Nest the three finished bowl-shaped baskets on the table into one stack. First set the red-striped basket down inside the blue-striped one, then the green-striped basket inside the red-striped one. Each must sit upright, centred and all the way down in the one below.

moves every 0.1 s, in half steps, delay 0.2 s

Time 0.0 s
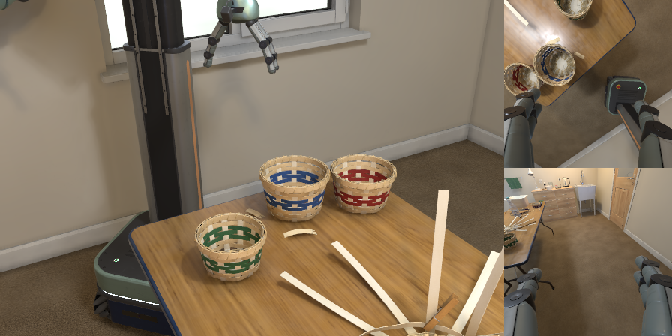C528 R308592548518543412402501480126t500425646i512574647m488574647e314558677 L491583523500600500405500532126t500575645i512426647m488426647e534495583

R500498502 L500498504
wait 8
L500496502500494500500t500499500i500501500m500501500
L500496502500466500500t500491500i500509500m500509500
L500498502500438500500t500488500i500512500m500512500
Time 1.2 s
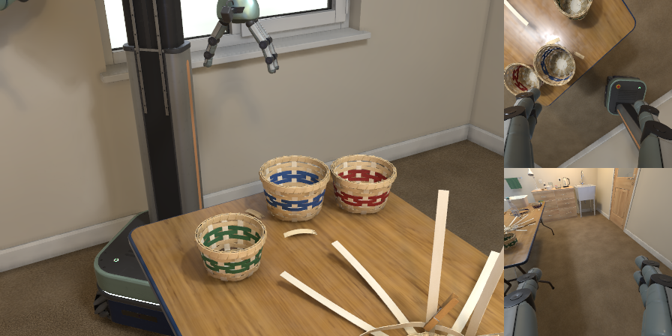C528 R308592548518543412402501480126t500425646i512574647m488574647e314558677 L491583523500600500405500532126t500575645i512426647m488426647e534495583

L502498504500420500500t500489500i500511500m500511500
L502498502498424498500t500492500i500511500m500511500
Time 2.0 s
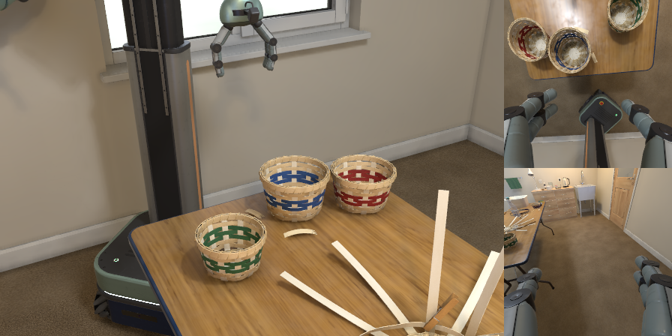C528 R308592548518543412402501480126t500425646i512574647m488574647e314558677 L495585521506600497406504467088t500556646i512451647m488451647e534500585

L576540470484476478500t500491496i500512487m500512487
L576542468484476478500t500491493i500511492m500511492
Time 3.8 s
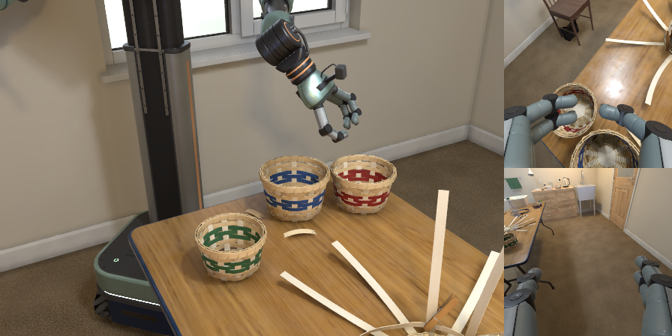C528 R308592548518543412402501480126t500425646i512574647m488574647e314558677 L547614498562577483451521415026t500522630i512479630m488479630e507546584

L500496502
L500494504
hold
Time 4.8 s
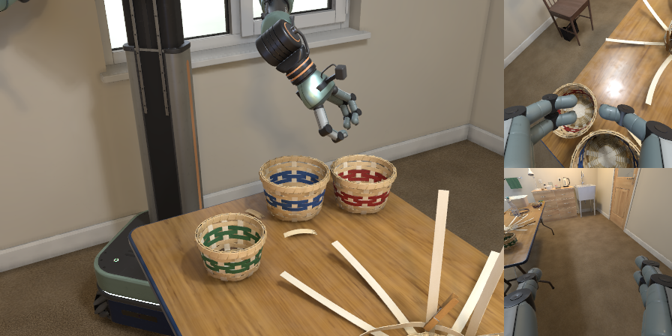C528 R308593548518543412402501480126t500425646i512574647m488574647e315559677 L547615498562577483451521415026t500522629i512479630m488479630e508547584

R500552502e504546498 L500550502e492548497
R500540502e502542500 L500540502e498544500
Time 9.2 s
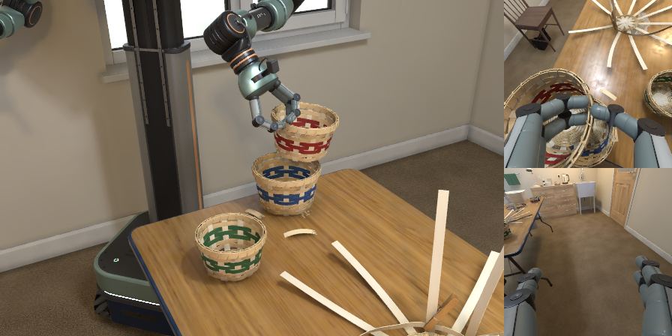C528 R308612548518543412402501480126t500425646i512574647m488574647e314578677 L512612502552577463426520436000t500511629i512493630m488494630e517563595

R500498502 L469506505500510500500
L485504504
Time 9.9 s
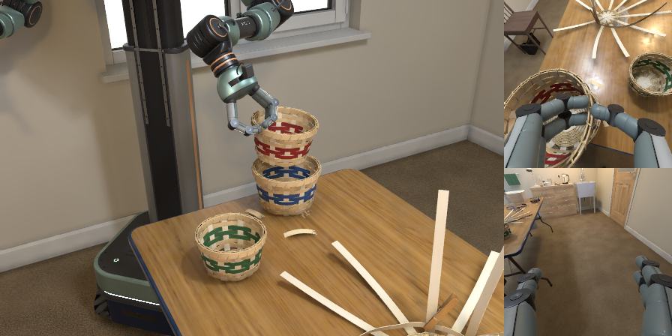C528 R308612548518543412402501480126t500425646i512574647m488574647e314578677 L502615504548577458420520444000t500511629i512493630m488494630e509571599

L500518500492506497500
L502536502490508495500
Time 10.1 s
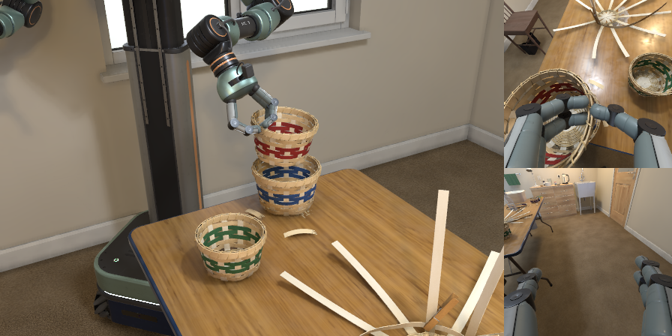C528 R308612548518543412402501480126t500425646i512574647m488574647e314578677 L502615503548577458419520444000t500511629i512493630m488494630e509571599

L502552504491508493500
L500560504492506495500t500483487m500511494
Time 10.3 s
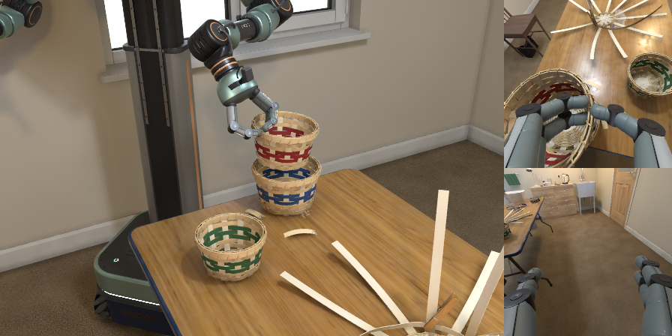C528 R308612548518543412402501480126t500425646i512574647m488574647e314578677 L502618503548575454418519446000t500511629i512493630m488494630e509571601

L500560502494504495500
L500554502
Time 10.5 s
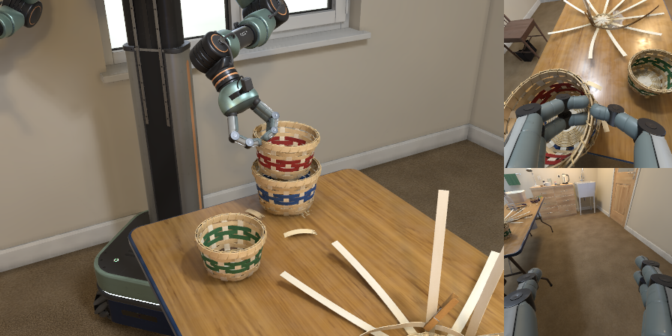C528 R308612548518543412402501480126t500425646i512574647m488574647e314578677 L502624503548572450417519447000t500511629i512493630m488494630e506574604

L500548502498502500500
L500540502
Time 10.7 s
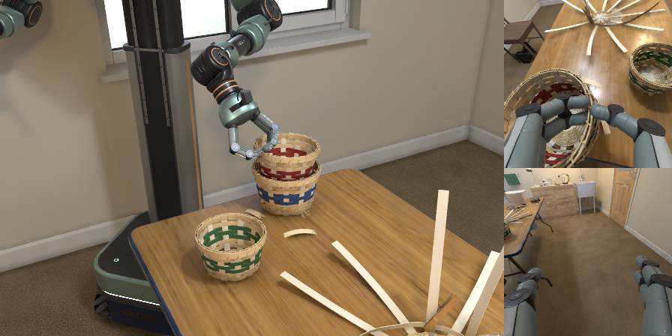C528 R308612548518543412402501480126t500425646i512574647m488574647e314578677 L502631503549571449417520448000t500511630i512493630m488494630e502577606

L500530502
L500518502
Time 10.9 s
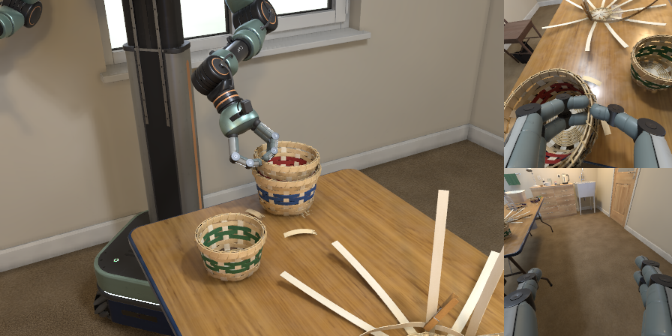C528 R308612548518543412402501480126t500425646i512574647m488574647e314578677 L502636503548571448417519448000t500511630i512493630m488494630e500578607

L500512502
hold
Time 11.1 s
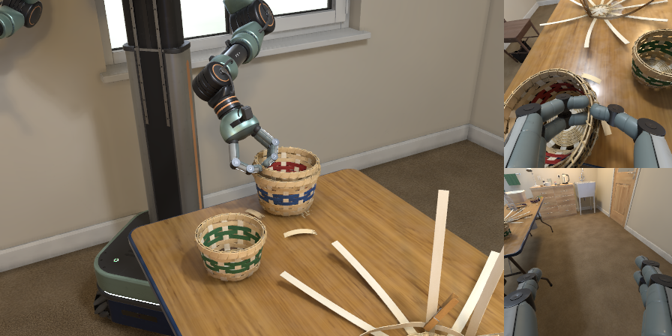C528 R308612548518543412402501480126t500425646i512574647m488574647e314578677 L502639503548571448416519448000t500511630i512493630m488494630e498579607

hold
hold
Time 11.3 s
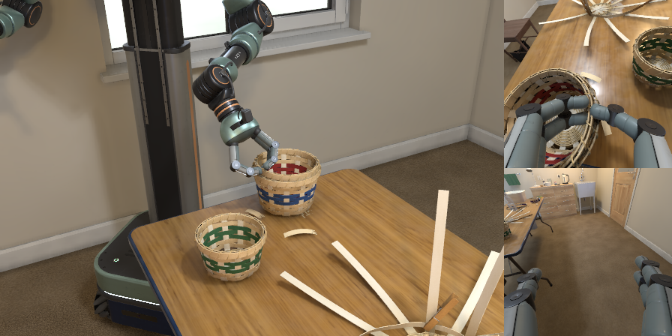C528 R308612548518543412402501480126t500425646i512574647m488574647e314578677 L502640503548571448417519448000t500511630i512493630m488494630e497580607

Lt500491494i500507497m500506497
Lt500500499i500501500m500501500
Lt500502500i500499500m500499500
Lt500503500i500497500m500497500
Lt500503500i500495500m500496500
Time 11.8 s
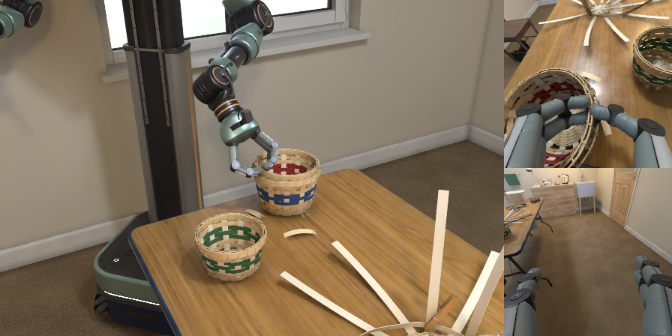C528 R308612548518543412402501480126t500425646i512574647m488574647e314578677 L502640503548571448416519448001t500512630i512493630m488494630e497580607

Lt500504499i500494500m500493499
Lm500494500
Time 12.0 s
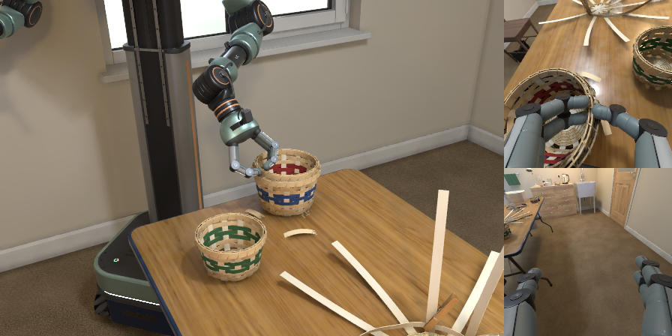C528 R308612548518543412402501480126t500425646i512574647m488574647e314578677 L502640503548571448416519448004t500513630i512493630m488493631e497580607

Lt500501500i500497501
Lt500499501
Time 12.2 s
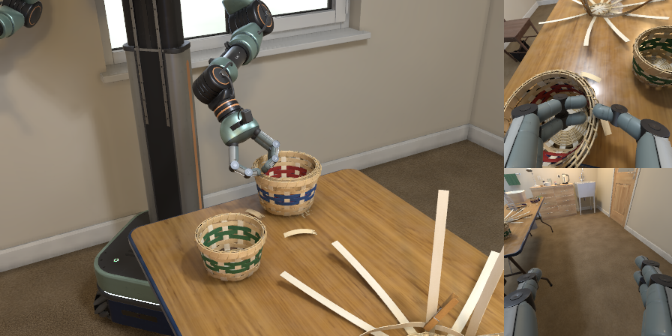C528 R308612548518543412402501480126t500425646i512574647m488574647e314578677 L502640503548571448416519448009t500516630i512489630m488490630e497580608

Lt500498500
L500494502t500505500i500492500m500493500
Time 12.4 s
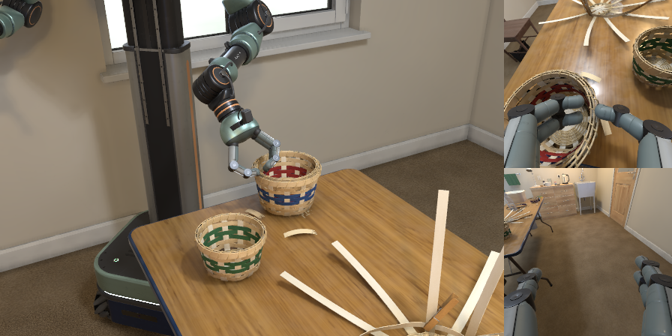C528 R308612548518543412402501480126t500425646i512574647m488574647e314578677 L502640503548571448416519448013t500517630i512487631m488486630e497580608

L500484502t500506500
L498468498i500494500
L495452491
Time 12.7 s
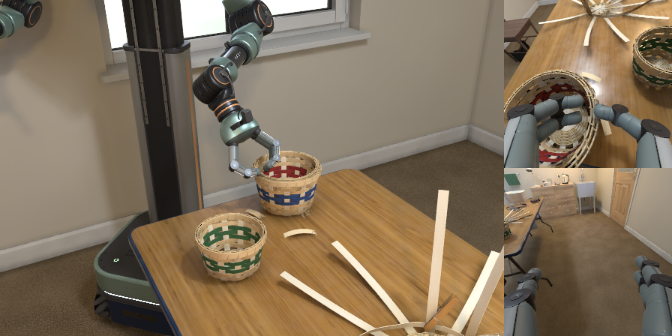C528 R308612548518543412402501480126t500425646i512574647m488574647e314578677 L502640503548571448416519448015t500517630i512485631m488484630e497580608

L479448474500502500500
L456454445500506500500
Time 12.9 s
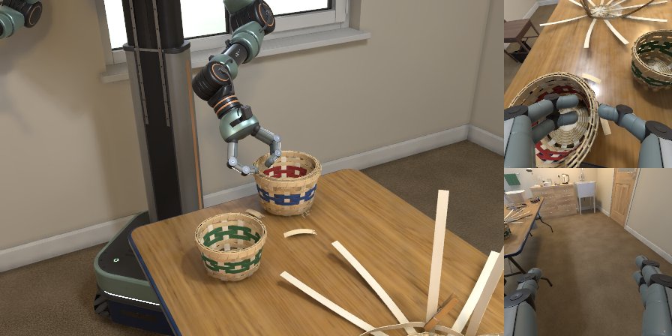C528 R308612548518543412402501480126t500425646i512574647m488574647e314578677 L502637503548571448416519448024t500521630i512480631m488480630e498579607

L440468425502512500500
L433484416504522500500
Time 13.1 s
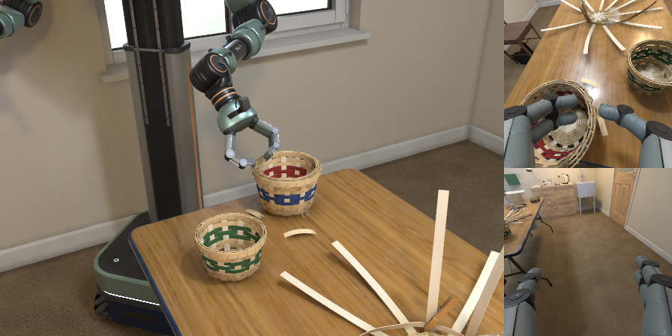C528 R308612548518543412402501480126t500425646i512574647m488574647e314578677 L500631501548570448416519449026t500522630i512479631m488479630e498579605

L433498416504528500500
L435506418504530500500
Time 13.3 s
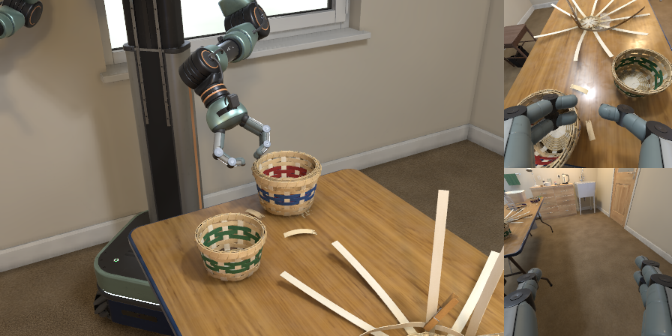C528 R308612548518543412402501480126t500425646i512574647m488574647e314578677 L494628493546571446414519452026t500522630i512479631m488479630e492581599

L436514421504530500500
L435522418504532502500
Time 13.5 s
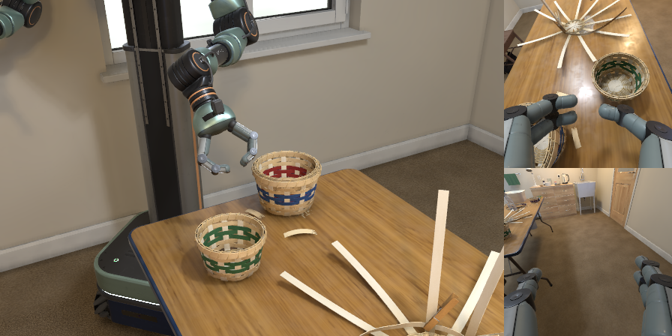C528 R308612548518543412402501480126t500425646i512574647m488574647e314578677 L486628483540572443410520462026t500522630i512479631m488479630e485582593

L444526427504532502500
L456528443504530500500
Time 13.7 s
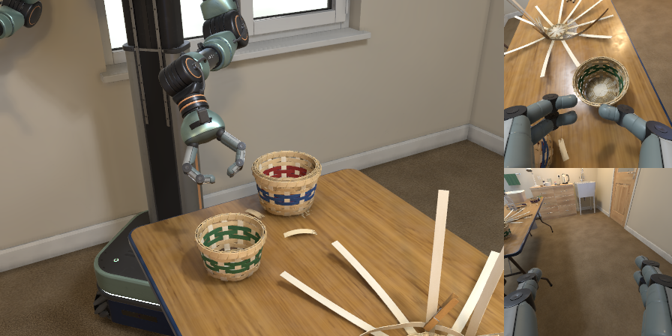C528 R308612548518543412402501480126t500425646i512574647m488574647e314578677 L479629474534573441406521472026t500522630i512479631m488479630e479582586

L470526462502526500500
L484518480502518502500
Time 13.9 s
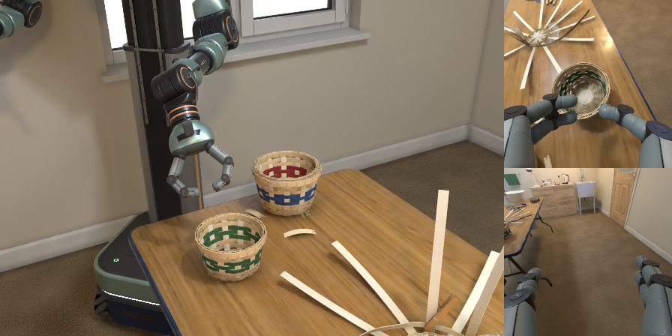C528 R308612548518543412402501480126t500425646i512574647m488574647e314578677 L473632466526574438404521484026t500522630i512479631m488479630e474580579

L493510491500510502500
hold
